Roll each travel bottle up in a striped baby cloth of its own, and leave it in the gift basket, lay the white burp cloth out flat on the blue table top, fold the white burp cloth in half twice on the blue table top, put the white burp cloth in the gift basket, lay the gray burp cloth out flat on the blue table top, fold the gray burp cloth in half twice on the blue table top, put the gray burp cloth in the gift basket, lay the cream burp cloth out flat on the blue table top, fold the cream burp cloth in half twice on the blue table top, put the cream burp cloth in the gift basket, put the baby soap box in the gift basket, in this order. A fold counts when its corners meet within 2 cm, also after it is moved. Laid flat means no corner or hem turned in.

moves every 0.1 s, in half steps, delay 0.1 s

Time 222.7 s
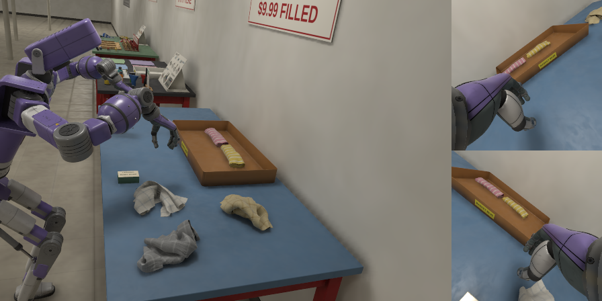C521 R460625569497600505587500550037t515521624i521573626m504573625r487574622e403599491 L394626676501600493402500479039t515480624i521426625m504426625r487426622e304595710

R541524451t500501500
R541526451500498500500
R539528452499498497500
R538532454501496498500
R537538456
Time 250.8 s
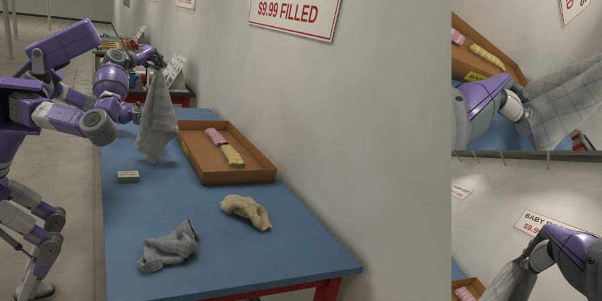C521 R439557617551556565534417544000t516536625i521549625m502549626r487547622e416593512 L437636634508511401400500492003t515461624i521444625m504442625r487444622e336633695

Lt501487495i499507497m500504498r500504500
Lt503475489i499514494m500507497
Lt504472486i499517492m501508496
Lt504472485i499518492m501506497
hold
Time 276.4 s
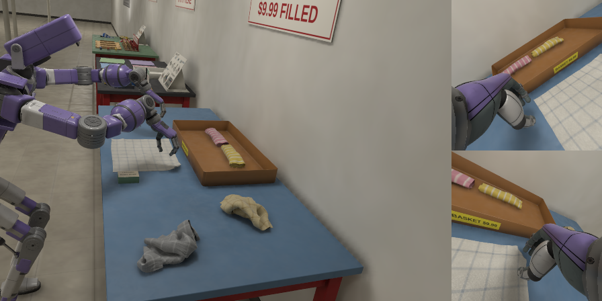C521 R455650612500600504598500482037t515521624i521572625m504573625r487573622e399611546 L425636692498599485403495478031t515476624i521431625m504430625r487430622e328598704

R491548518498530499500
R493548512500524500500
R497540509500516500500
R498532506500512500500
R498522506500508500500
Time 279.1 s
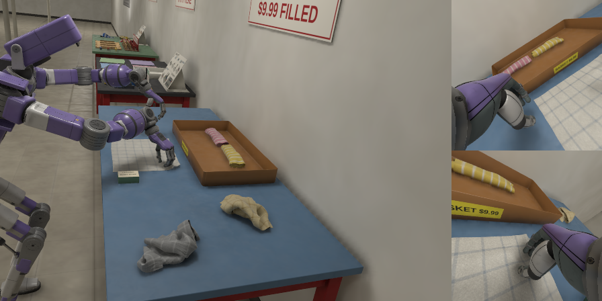C521 R453663616501600503592500462026t515526624i521568625m504567625r487565622e397616555 L425636692498599485403495478031t515476624i521431625m504430625r487430622e328599704

R492508504t500504500i500495500m500496500r500494500
R493508502t500504500i500495500m500496500r500494500
R493508502t500503500i500495500m500496500r500494500
R493508502t500503500i500495500m500496500r500494499
R492508504t500503500i500495500m500496500r500494499
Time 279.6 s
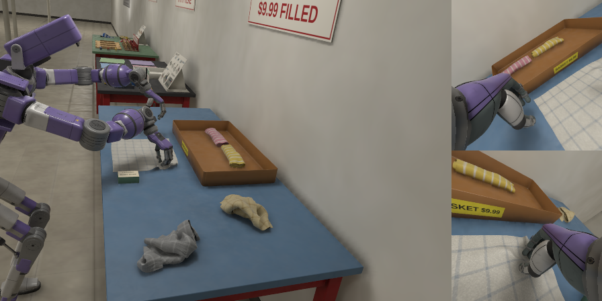C521 R451663617502600504592500462015t515532624i521561626m504562625r487557622e397617555 L425636692498599485403495478031t515476624i521431625m504430625r487430622e328599704

R492508504t500503501i500494500m500496501r500494500
R490508503t500503501i500494500m500496501r500495500
R490508503t500504500i500494500m500496500r500495500
R492508504t500505500i500494500m500495500r500495500
R492508504t500505500i500493499m500495500
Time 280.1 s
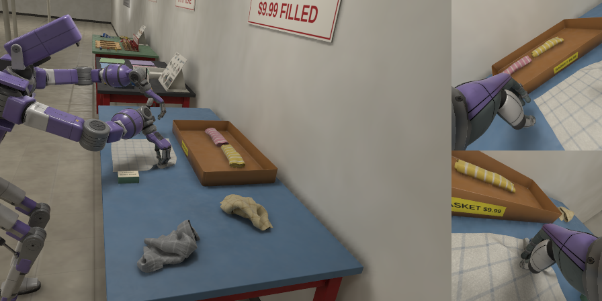C521 R450663617502600504592500461001t515538624i521554626m504555625r487548622e397617555 L425636692498599485403495478031t515476624i521431625m504430625r487430622e328599704

Rt500505500i500493498m500495500
Rt500507500m500495500
Rt500507498i500493498m500498499
Rt502521492i498485495m500494497
Rt504533484i497478490m501491495
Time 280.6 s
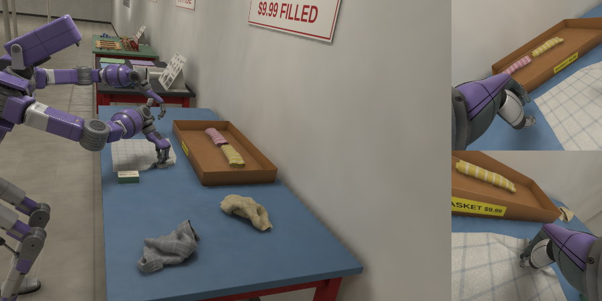C521 R449663618501600504592500462000t515539626i521552626m504551625r487547622e397617555 L425636692498599485403495478031t515476624i521431625m504430625r487430622e328599704

Rt505538480i497475488m501490495
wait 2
R497506501498500499500
R497502501499500497500
R496496500498500495500
R496488500498500495500
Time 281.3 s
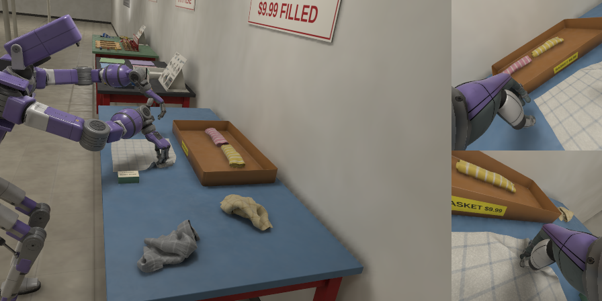C521 R449662618503600503592498462000t515539626i522551626m504551625r487546622e397617555 L425636692498599485403495478031t515476624i521431625m504430625r487430622e328599704

R497480503496500492500
R497476503496500492500
R495476502496500492500m501491495
R495476502496500492500
R495478502496500492500t506529484
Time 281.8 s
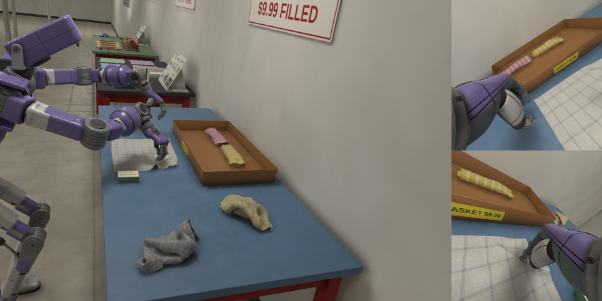C521 R448657618509600500592491462000t513548622i522547625m505550625r487546622e397615555 L425636692498599485403495478031t515476624i521431625m504430625r487430622e328599704

R495478502496500492500t503504499i499498499m499498499r500504500
R496480500496500492500
R497482501496500492500t503503499i499498499
R497486501498500495500t504512495i498492496m501495498
R497490501499500497500t503508496i499494497m501497498
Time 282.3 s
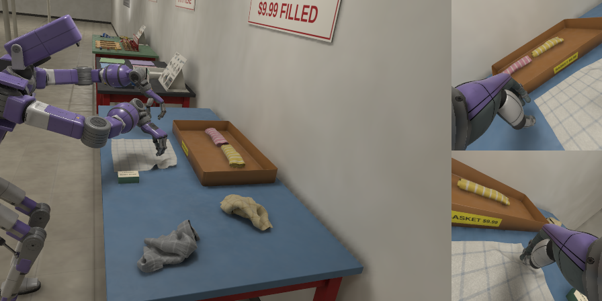C521 R447651618517599497591483462000t513547623i522550625m504551625r487550622e398614556 L425636692498599485403495478031t515476624i521431625m504430625r487430622e328599704

Rt502503498i500497499m500498499
Rt501498500i500499500m499499500
Rt501499500i500499500
hold
Ri500499500
Rt501500499i501500500
R502500501500498500500i501500500
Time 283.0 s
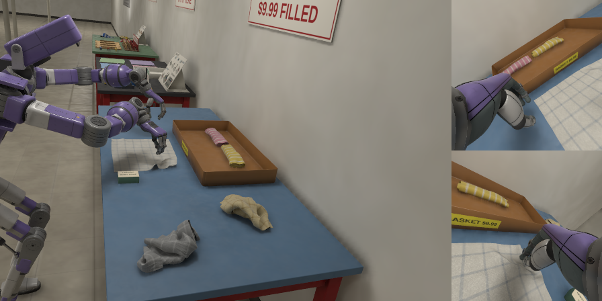C521 R447651618517598497591483462000t513545623i523550626m503551626r487550622e398614556 L425636692498599485403495478031t515476624i521431625m504430625r487430622e328599704

R504500501500494500500t501499500i500501500m500501500
R506500502501488503500t501499500r500501500
R508500503500482504500t500495500i500506501m499503500r500503500e504490482
R511500504502476507500t501491501i501509502m500506501r500506500
R516500504502472507500t501490501i502512502m500507500r500507500
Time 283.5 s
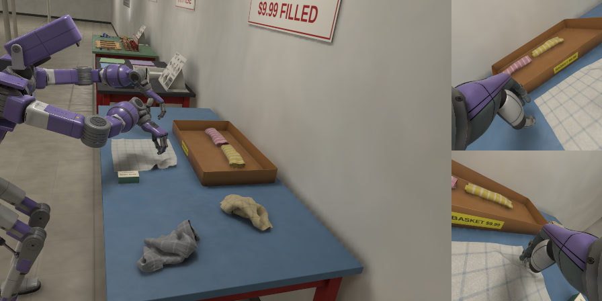C521 R448651619515599498595485472000t512542622i522549625m502553626r487552622e399612553 L425636692498599485403495478031t515476624i521431625m504430625r487430622e328599704

R515500506502470507500i501513502m501505500
R515502506502470507500t501495501i500510500m501505500r500505500
R515502506501468509500i499508500r500504500
R516504504501468509500t501496501i499509500m501504500r500505500
R517504506504468508500i499504499
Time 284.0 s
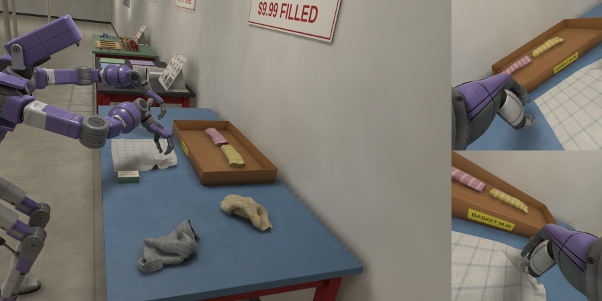C521 R452651621507600502600493499015t514531624i522562627m503562626r487561622e399612547 L425636692498599485403495478031t515476624i521431625m504430625r487430622e328599704

R517508506504470508500t501495500i500504499m500505500r500506500
R517510506502472507500t501497500i500501499m500503500r500504500
R515512506502474507500t501494500i499506499m500507499r500507500
R515518506500480504500t501497500i499503499m500503499r500503500
R513524505501488503500t500493500i499506499m500507500r500507500e500500504
